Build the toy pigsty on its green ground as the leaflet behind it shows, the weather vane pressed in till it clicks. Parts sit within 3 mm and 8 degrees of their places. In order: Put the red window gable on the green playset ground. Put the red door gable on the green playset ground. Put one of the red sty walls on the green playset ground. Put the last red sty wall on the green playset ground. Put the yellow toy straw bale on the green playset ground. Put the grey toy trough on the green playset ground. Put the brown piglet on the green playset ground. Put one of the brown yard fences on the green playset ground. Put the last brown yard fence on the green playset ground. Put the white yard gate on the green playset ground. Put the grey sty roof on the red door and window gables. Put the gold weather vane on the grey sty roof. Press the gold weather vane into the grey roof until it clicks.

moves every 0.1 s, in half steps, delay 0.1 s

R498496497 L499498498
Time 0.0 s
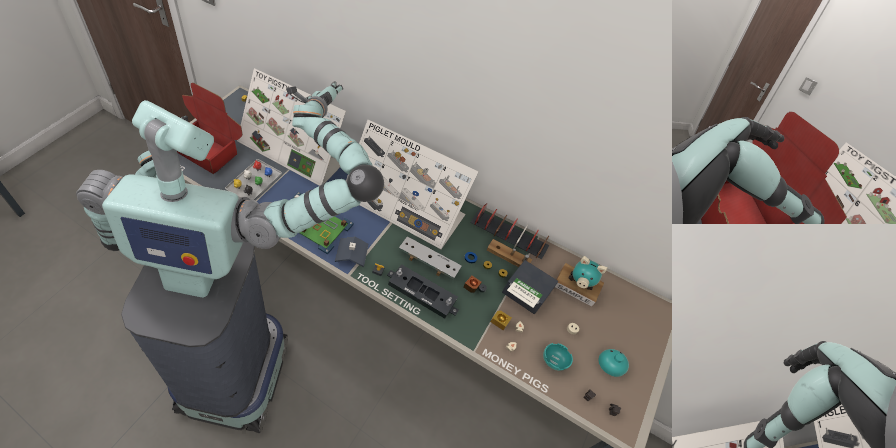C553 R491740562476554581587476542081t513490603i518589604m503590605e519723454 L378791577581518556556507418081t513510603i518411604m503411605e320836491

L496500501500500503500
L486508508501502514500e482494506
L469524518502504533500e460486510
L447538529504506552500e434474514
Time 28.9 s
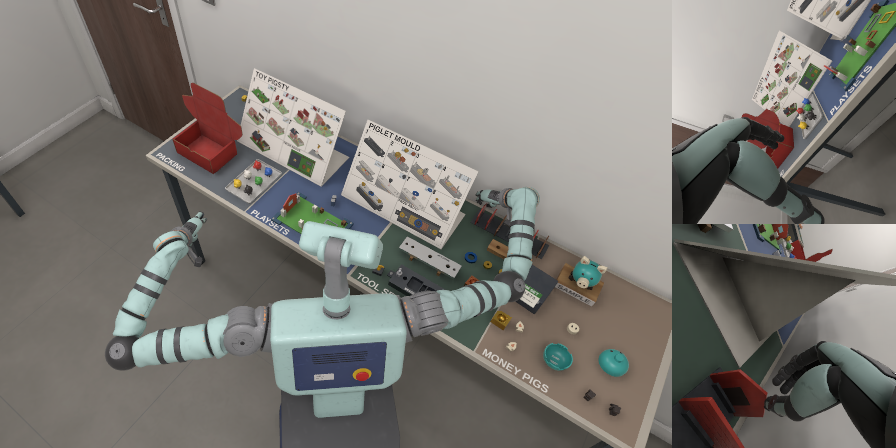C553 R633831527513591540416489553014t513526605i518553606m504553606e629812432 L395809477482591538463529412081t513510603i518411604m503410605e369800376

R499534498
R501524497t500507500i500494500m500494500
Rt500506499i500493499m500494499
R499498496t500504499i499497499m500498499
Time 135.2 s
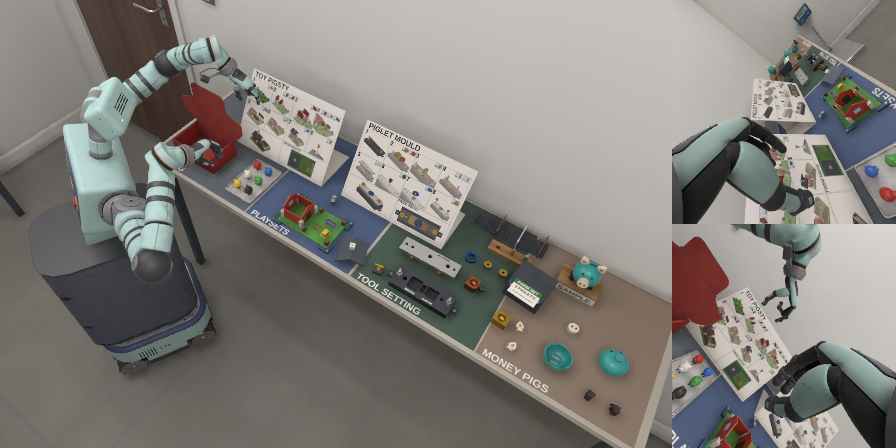C553 R411768516535591523546462580013t512526605i518552605m503553605e387761417 L430768586509599510406505535035t513493604i513428605m505464562e354763627

hold
hold
Lt500503501i501496501m500500507
Lt500509501i502490501m499495523
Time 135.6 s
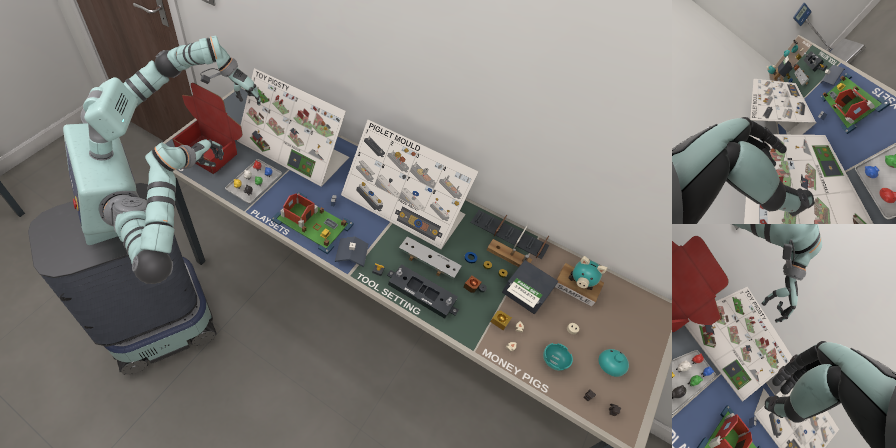C553 R411768516535591523546461580013t512526605i518552605m503553605e387761417 L430768586509599510406505535036t513494604i513427605m505464564e354763627

Lt500514500i504486500m498473539
Lt500513498i504488498m499454534
Lm499457519
Lt500504499
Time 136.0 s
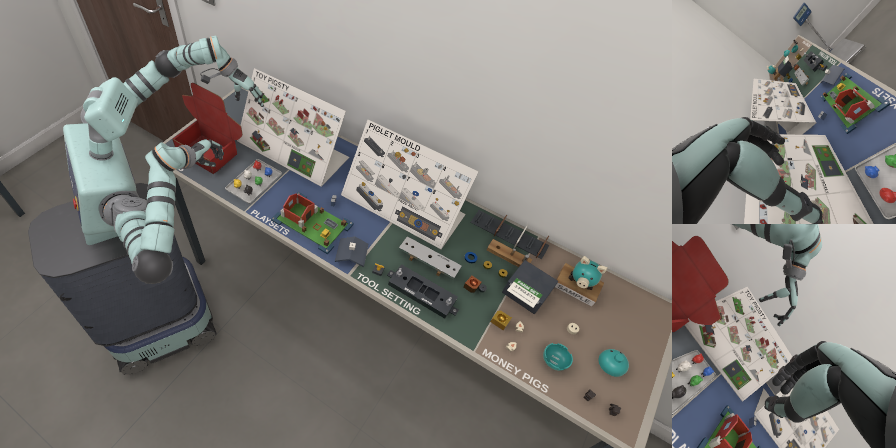C553 R411768516535591523546462580013t512526605i518552605m503553605e387761417 L430768586509599510406505535077t513509604i517413604m503425605e354763627

Lm500485500
hold
hold
hold
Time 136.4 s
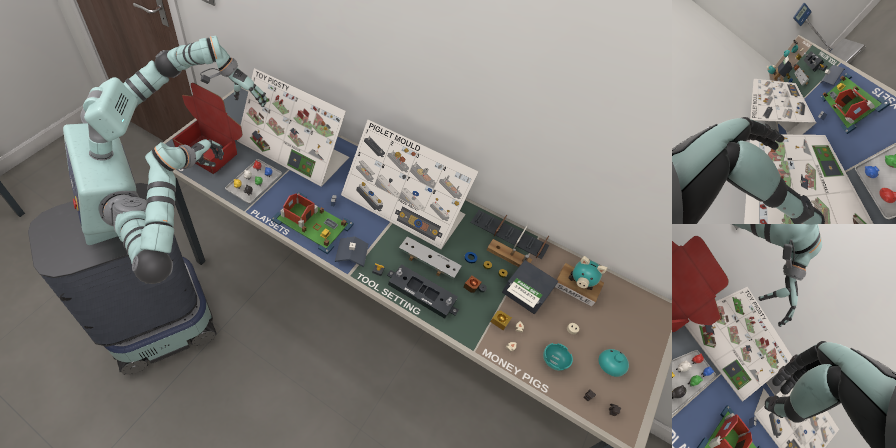C553 R411768516535591523546461580013t512526605i518552605m503553605e387761417 L430768586509599510406505535081t513510603i518411604m503411605e354763627

L487496518498502500500t500496501i500509501m500505500
L477498537496504502500t500490501i500515501m500511500
L466514561494504504500t500487501i500515501m500512500
L459534577492506504500t500487500i500513500m500512500
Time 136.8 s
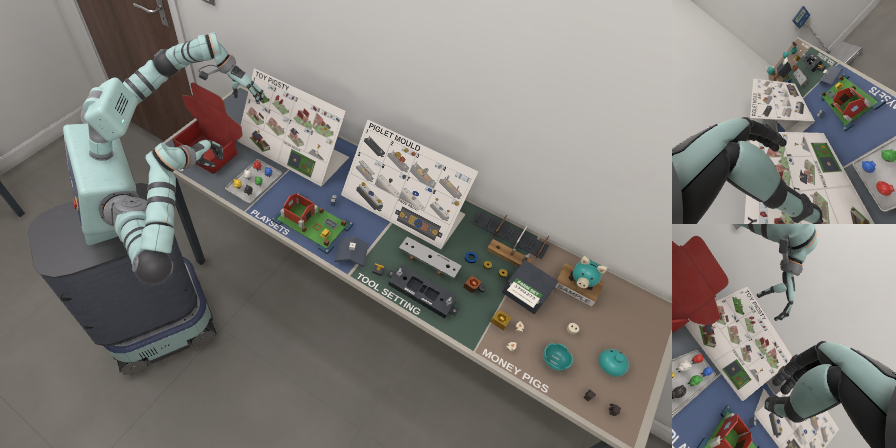C553 R411768516535591523546461580013t512526605i518552605m503553605e387761417 L426769593508599507407504537067t513502605i517425605m503420605e349766634

L455542582490508504500t500489500i500506500m500512500
L453544584490508506500t500495500i500505500m500510500
L453546584490508506500t500494500m500505500
L453546584492508506500t500499500i500501500m500500499
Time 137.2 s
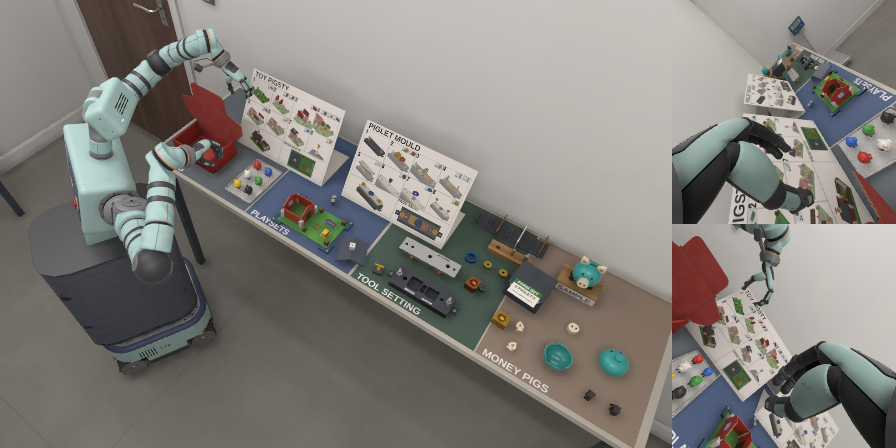C553 R411768516535591523546461580013t512526605i518552605m503553605e387761417 L416780611505600499409505542047t513492605i517432605m503432605e336776646

L455548582492508506500t500494500i500503500m500501500
L457554580490508506500t500499500i500501500m500502500
L459560575490508506500t500497500i500502500m500501500
L461566569490508504500t500493500i500505500m500503500
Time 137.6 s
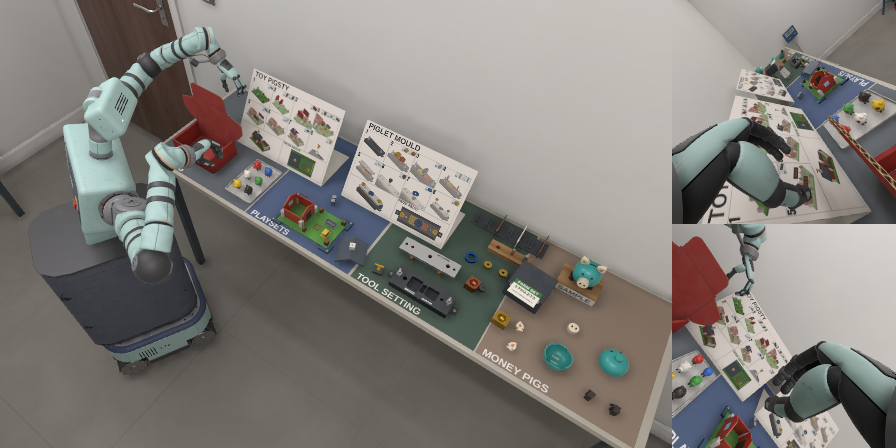C553 R411768516535591523546461580013t512526605i518552605m503553605e387761417 L406792628502600492412505547043t513489605i517434605m504433605e323785654

L466574563490508504500t500499500i500499500m500501500
L468580557492508506500
L474588547492508504500m500499500
L479592537490506504500
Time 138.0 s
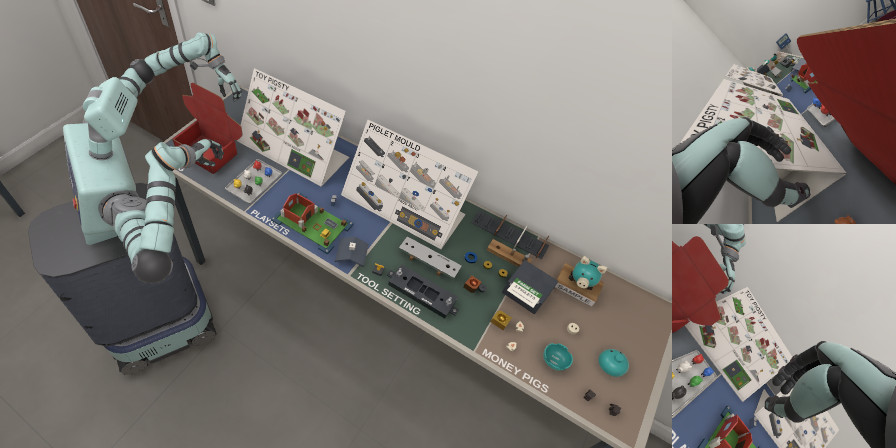C553 R411768516535591523546462580013t512526605i518552605m503553605e387761417 L399810640499599484415507552041t513487605i517434605m504434605e314795656

L483596527490506504500
L489594518492508504500t500501500
L494578508
L496558502
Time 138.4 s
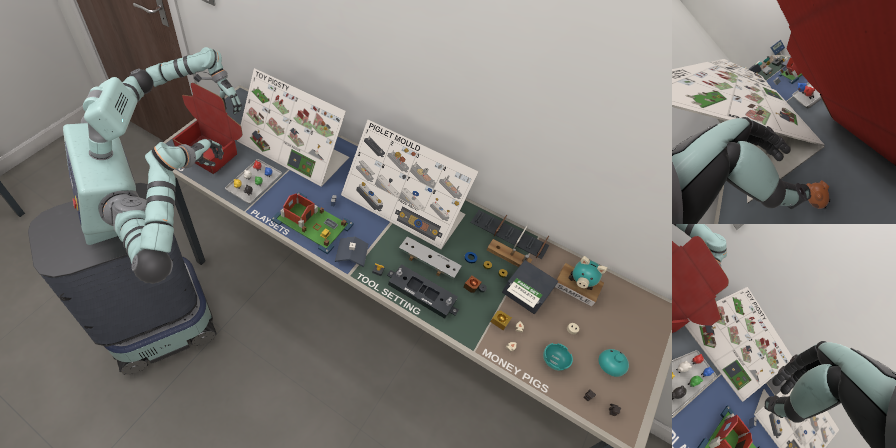C553 R411768516535591523546462580013t512526605i518552605m503553605e387762417 L397831645495597478417509555042t513488605i517433605m504433605e311806655

L496534500
L498514498
hold
hold
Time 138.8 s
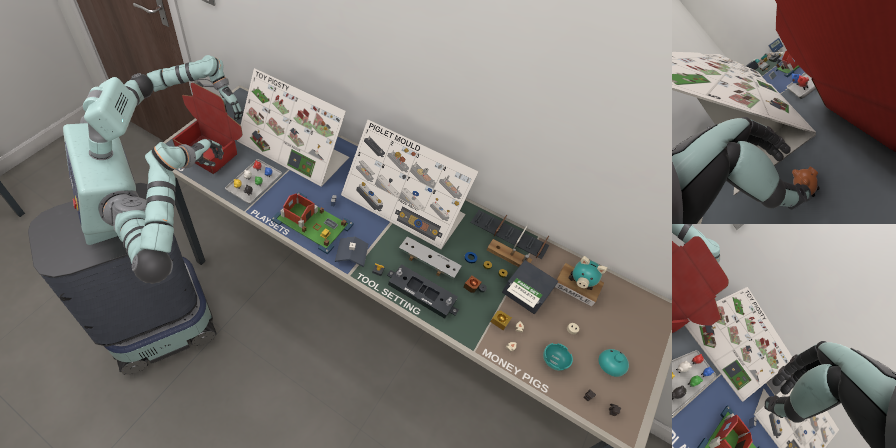C553 R411768516535591523546462580013t512526605i518552605m503553605e387761417 L397836645495597478417508555042t513488605i517433605m504433605e311808655

hold
hold
L496514498
L494532498500502500500t500498500i500502500m500502500
L494534498t500494499i500503500
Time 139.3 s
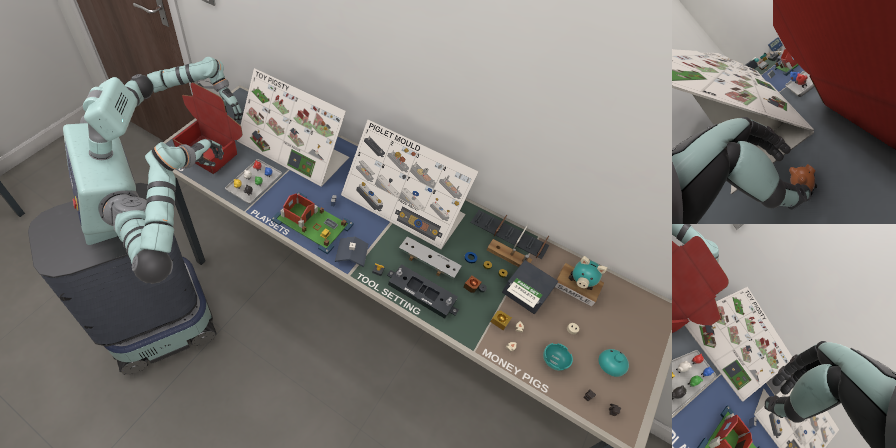C553 R411768516535591523546462580013t512526605i518552605m503553605e387761417 L396840645495597478418508556042t513488605i517433605m504434605e310810654

L496528500t500499500i500502500
L498516500
hold
Lt500501500
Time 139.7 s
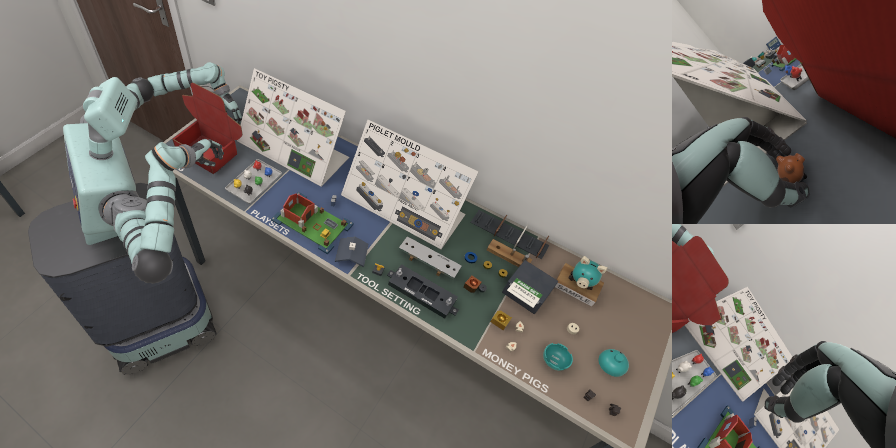C553 R411768516535591523546462580013t512526605i518552605m503553605e387761417 L396844645495597478418508556038t513486605i517435605m504435605e310813654

Lt500498500i500503500m500502500
Lt500495500i500505500m500505500
hold
Lt500495500i500505500m500505500
Lt500496500i500505500m500505500
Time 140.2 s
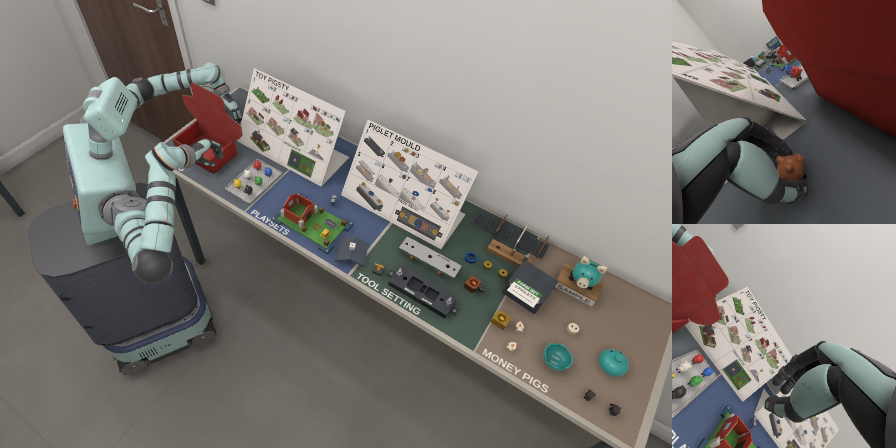C553 R411768516535591523546462580013t512526605i518552605m503553605e387761417 L396844645495597478418508556029t513482605i517441605m504440605e310813654

Lt500496500i500505500m500505500
Lt500501500i501500500m500505500
Lt500494499i500503499m500501500
Lt501485497i500508498m500502499
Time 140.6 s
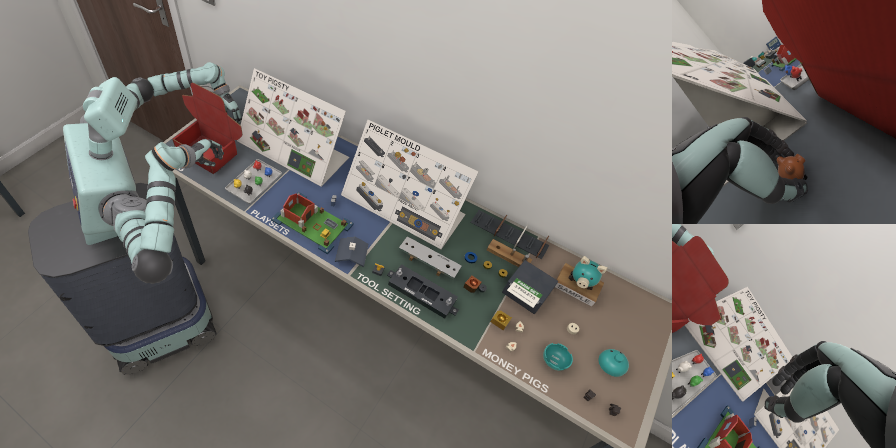C553 R411768516535591523546462580013t512526605i518552605m503553605e387761417 L396844645495597478418508556026t513482605i518443605m504444606e310813654

Lt501479494i499512497m500504498
hold
Lt502481494i499514496m500508497
Lt502481494
